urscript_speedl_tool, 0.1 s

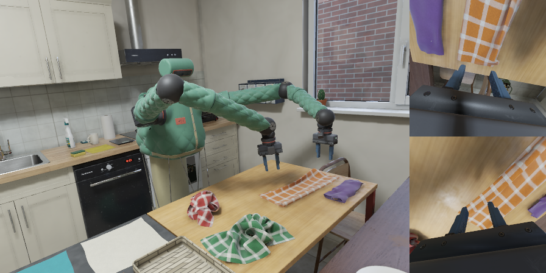R 294 467 1207, 9 99 -9, 100 -9 -2, 45. L 594 465 1305, 0 100 0, -63 0 78, 55. Base. Camera 707, -2 23 97, 100 8 0

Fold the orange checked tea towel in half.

speedl(in_tool([-0.059, -0.071, 0.068, 0.15, 0.12, -0.56]), a=5) # right
rq_move(158) # right
speedl(in_tool([0.000, 0.056, 0.055, 0.00, 0.00, 0.00]), a=5) # left
rq_move(120) # left
set_base([0.000, 0.000, 0.00])
